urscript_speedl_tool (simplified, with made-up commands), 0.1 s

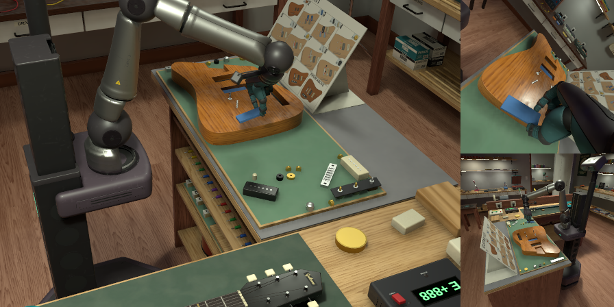R 99 852 1412, 13 99 5, -39 1 92, 14, tips 15 26 125, 15 65 125, 7 44 67, -10 41 60, -22 41 54. Base. Camera 1831, 1 58 81, 100 -2 0

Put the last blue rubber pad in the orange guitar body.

speedl(in_tool([-0.048, 0.274, 0.004, -0.01, -0.18, 0.02]), a=5)
rq_move(255)
set_thumb([0.000, 0.000, 0.000])
set_index([0.000, 0.000, 0.000])
set_middle([0.000, 0.000, 0.000])
set_ring([0.000, 0.000, 0.000])
set_little([0.000, 0.000, 0.000])
set_base([0.000, 0.000, 0.00])
